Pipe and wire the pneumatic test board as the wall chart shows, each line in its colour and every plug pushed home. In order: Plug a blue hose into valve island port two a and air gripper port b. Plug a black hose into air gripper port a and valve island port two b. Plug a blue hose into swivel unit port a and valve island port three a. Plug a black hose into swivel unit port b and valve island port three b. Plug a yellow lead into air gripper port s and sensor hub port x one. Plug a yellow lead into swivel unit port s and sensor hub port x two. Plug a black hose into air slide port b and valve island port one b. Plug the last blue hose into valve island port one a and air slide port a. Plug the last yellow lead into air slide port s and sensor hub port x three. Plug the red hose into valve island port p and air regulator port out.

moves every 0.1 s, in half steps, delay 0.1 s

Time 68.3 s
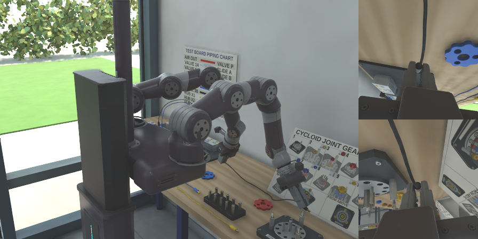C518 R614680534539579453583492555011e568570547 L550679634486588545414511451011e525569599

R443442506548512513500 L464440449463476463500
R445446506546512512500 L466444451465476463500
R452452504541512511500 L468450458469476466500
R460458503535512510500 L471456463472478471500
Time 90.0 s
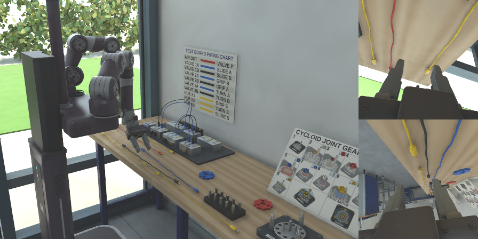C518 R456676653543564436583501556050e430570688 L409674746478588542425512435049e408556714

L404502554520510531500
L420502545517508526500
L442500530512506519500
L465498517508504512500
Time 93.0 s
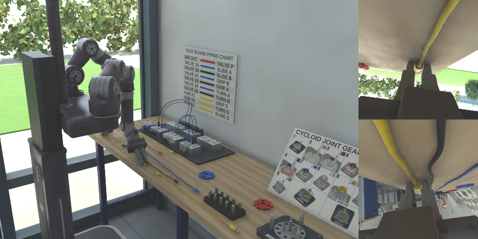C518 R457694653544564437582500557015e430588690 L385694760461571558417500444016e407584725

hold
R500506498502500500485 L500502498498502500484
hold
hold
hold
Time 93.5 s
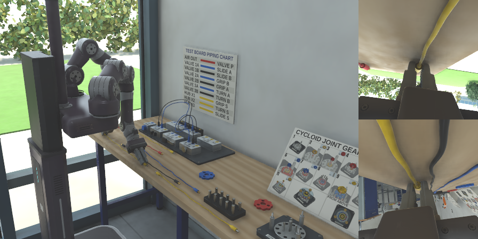C518 R457694652544563437582500557011e430588690 L385694761462572558417501445012e407584725

hold
hold
R500494500 L499490496
R502480502504500501500 L502476492498498500500
R509458504510504502500 L519456490498492491500
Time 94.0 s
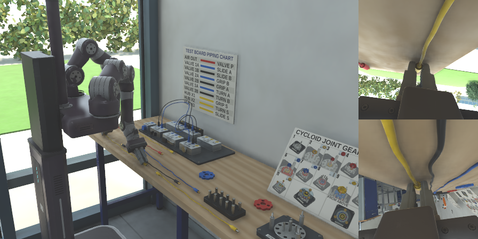C518 R457694653544564437582500557011e430588690 L385692760462572558417500444012e406583725

R519442508518510502500 L535442483496486483500
R532440511528518504500 L552440477492480472500
R546446514536522506500 L569446475490474463500
R552448516542524505500 L578450474487470458500
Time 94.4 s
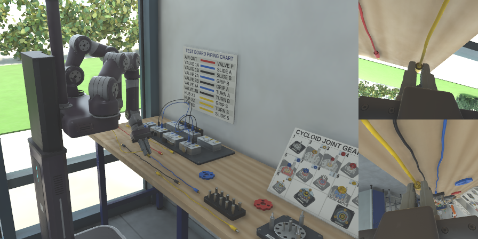C518 R462682656536576446587493548011e438571686 L394681756468580550425511435012e406568721

R551448518544524504500 L579448475485470456500
R549448517542522503500 L578448474486472454500
R549448517542522503500 L577450476486472454500
R551450520544522504500 L579450477484474453500
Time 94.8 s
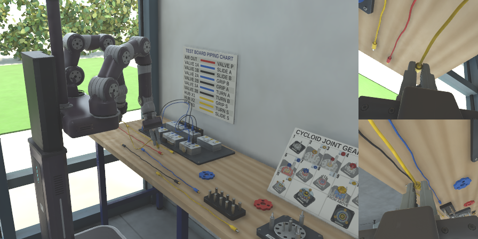C518 R474671660525592468595484528011e451551670 L411670751488592537447526419012e402552717

R553450520544522504500 L579450477484476451500
R559456520542524503500 L581452475482478451500
R564466515540524503500 L578460471482480455500
R574484509538522503500 L576478470481484459500
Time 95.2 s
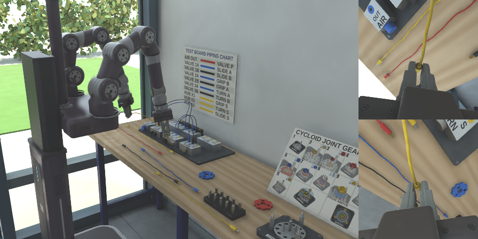C518 R486661664518598496598482505011e458538654 L428659746515595526473530408012e395543714

R585498507534522504500 L573492467480488461500
R593506505532522503500 L572500465478490462500
R600512504532520503500 L574504463478490462500
R601512508532518503500 L571504469479490465500
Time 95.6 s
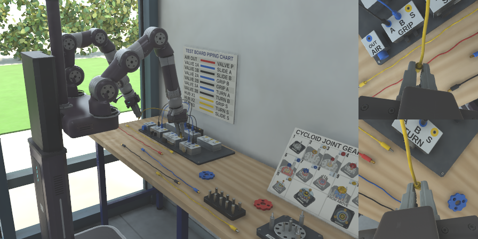C518 R505661665517597519598486483011e472539645 L445658739540591514489520403012e393545712

R596514511532514503500 L565504478481488465500
R591516531532506503500e531530480 L552512495484486470500e516540512
R586520554534500502500 L543518518487482475500e525536524
R583524568534496502500 L535522537491480477500e526538529
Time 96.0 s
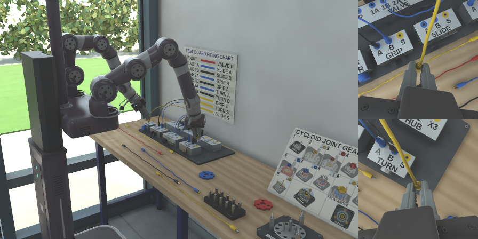C518 R525665670515590540596496474011e484549637 L458661736558581508502509400012e395553712

R578522573531494499500 L529522543495478478500
R567518577527494498500 L525522543496480481500e522538528
R553516575523494497500 L524520538497484485500
R528514576515496495500 L528518531498488489500
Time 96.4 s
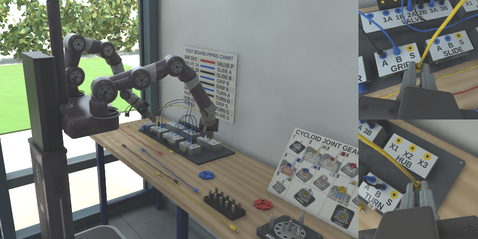C518 R541671685511580559597502478011e492568638 L465666745568572513517502402012e400562718

R505510579509498496500 L531516519499494494500
R488506579 L532512513
R480506580 L530512511
R478508577 L529512509
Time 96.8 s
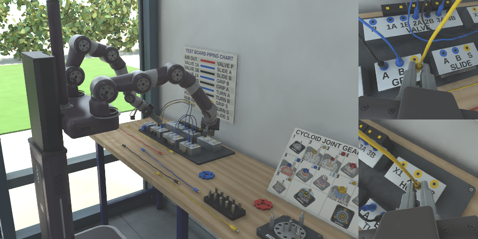C518 R542673702512577563598502479011e492578645 L472670749570570515521501402012e405568721

R479506575 L529510507
R482504560 L525506506
R487500538 L514504503
R492500519 L506500501
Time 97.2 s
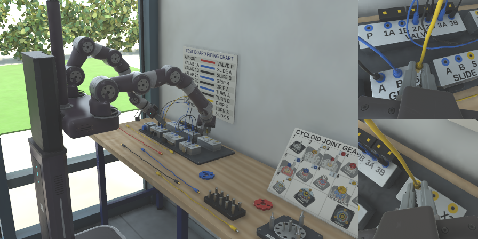C518 R539675716512577563598502479011e488582654 L478673751570570516521501402012e409572722

hold
R498498502
L498498500
hold
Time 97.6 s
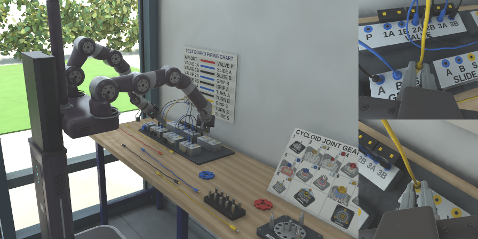C518 R539675717512577563598502479011e487583655 L479673751570570516521501402012e409573722

hold
hold
R496496499 L498496502
hold
hold
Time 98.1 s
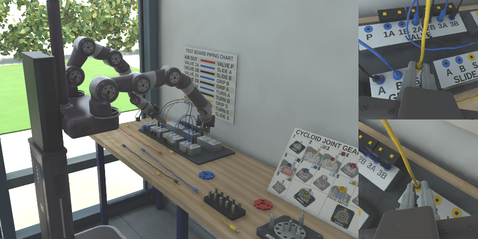C518 R539675718512577563598502479011e487583655 L479673751570570516521501402012e409572722

L498498500
R496508499 L498508502
R494518501498500498500 L495518503498498498500
R496520501 L497518503
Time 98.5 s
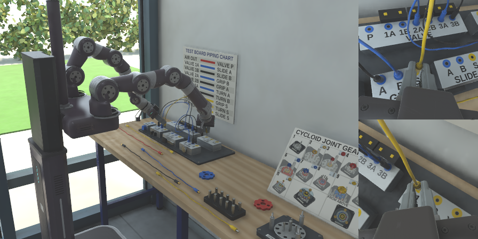C518 R538675718512577563598502479011e487584655 L479673751570570516521501402012e409573723

R496516499 L498516502500500500500
R497514497 L497514497
R498512498 L497512497
R497510497
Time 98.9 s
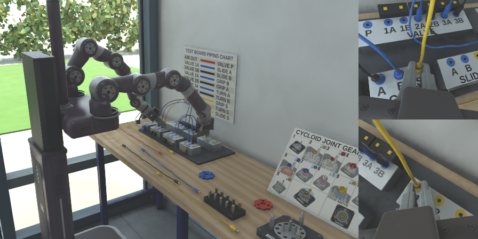C518 R538679718513577563598501479011e487587656 L479677752571569516522500402012e410577724

R497508497
hold
hold
R497514497 L495512497
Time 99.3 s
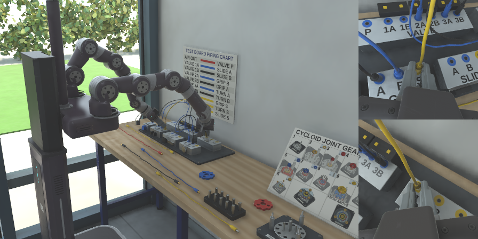C518 R538680718513577563598500479011e487588656 L479678752571569516522500402012e410578724

R495522495 L493522496
R495526493 L493526496
R495530493 L493528496
R495526495
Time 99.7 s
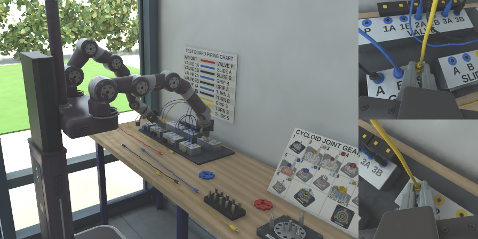C518 R538681718513576564598500479011e487590656 L478679752572567516521500402012e410580724

R495520497
R496512499 L494510499
R496504499 L496502499
R496500499 L497500497
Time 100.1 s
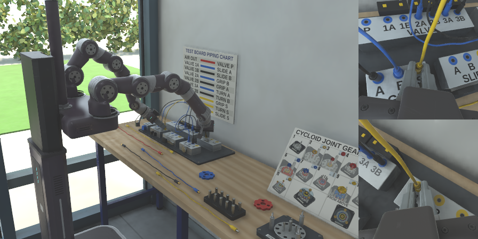C518 R538682718513576564598500480011e487590656 L478680752572568516521500402012e410580724

hold
hold
R496500499500500500510 L497500497500500500510
R496500499500500500508 L497500497500500500507
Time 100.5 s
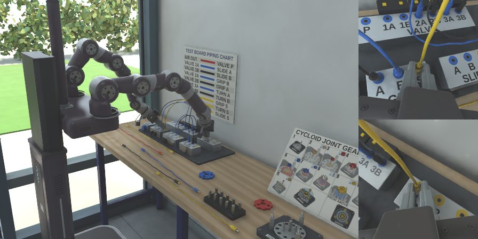C518 R538681718513577563598500479011e487589656 L479680752571569516522500402012e410579724

hold
hold
R497490493 L494490499
R494478488 L488478497
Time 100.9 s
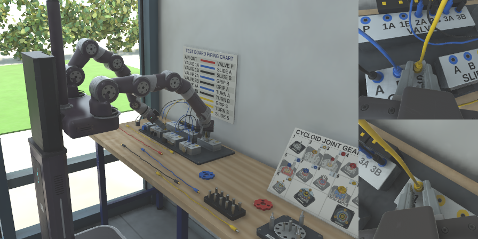C518 R538682718513577563598501479019e487589656 L478680752571569516522500402019e410579724

R496462472 L473462494501502504500
R500446453 L451450489501504513500
R509446432 L438450484505510522503
R519462414 L431468478509518533500
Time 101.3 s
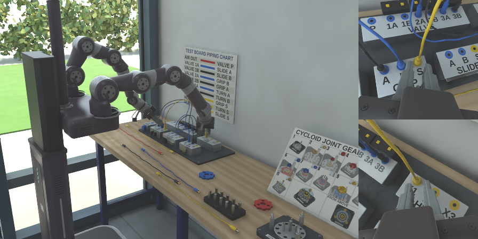C518 R538674712513577563598500479019e488579653 L472672751568572515520502402019e406569723

R522476404498500502500 L434486475513522542509
R514482403494500501500 L445498473517526545500
R491480406490500500500 L447506470518530547508
R456478412482502498500 L446508467518530549500
